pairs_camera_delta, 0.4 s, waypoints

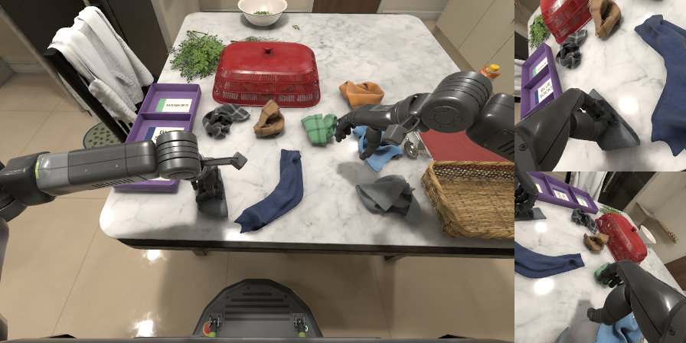R 231 -63 553, 0 55 84, -57 -69 45, 57, tips 15 11 124, 21 82 125, 4 83 125, -13 83 122, -27 85 109. L -119 54 596, 1 76 65, 0 65 -76, 0, tips 17 -42 123, 22 -58 126, 4 -56 126, -13 -50 121, -28 -52 109. Base. Head 0 52. Camera 560, 0 -55 -84

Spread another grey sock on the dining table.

R: position x=+0 y=+0 z=+0 grip=-1 thumb thumb_x=+0 thumb_y=+0 thumb_z=+0 index index_x=+0 index_y=+0 index_z=+0 middle middle_x=+0 middle_y=+0 middle_z=+0 ring ring_x=+0 ring_y=+0 ring_z=+0 little little_x=+0 little_y=+0 little_z=+0 | L: position x=+0 y=+0 z=-1 rotation rx=-3.4 ry=-0.3 rz=-0.3 thumb thumb_x=+3 thumb_y=-28 thumb_z=-15 index index_x=-2 index_y=+20 index_z=-8 middle middle_x=+0 middle_y=+9 middle_z=-5 ring ring_x=+0 ring_y=+0 ring_z=+0 little little_x=+0 little_y=+0 little_z=+0 | base forward=+0 left=+0 turn_left=+0.0 | head pan=-0.1 tilt=-0.1
